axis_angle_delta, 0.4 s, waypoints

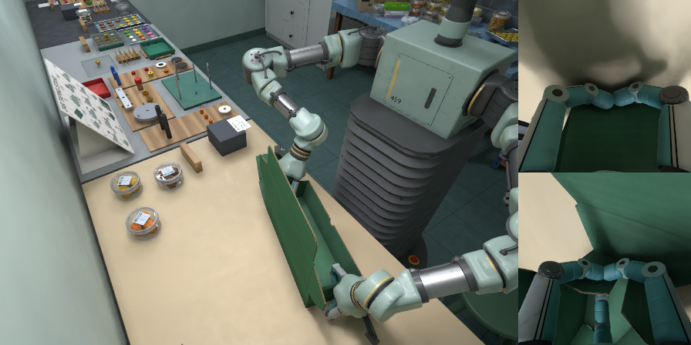R 486 -119 39, 49 -2 -87, -70 59 -40, 0, tips 0 -7 131, 5 2 131, -12 2 133. L 549 220 5, -12 -39 -91, 97 17 -20, 26, tips 0 19 127, 6 6 124, -31 -19 133. Base. Camera 898 381 805, -39 -58 -72, -81 58 -2

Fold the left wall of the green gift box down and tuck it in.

right position: 0.0 -0.2 -0.7; rotation: -0.41 0.86 -0.30 0.6; gripper: 1.0; thumb: 0.0 1.5 -1.3; index: -1.9 -1.0 -2.0; middle: 2.5 -1.0 -2.2
left position: -0.1 0.4 -1.7; rotation: 0.93 0.16 -0.34 0.5; gripper: 1.1; thumb: 0.0 -0.5 -0.2; index: -1.2 -0.2 -0.8; middle: 2.8 1.7 -1.5
base: 0.0 0.0 0.0
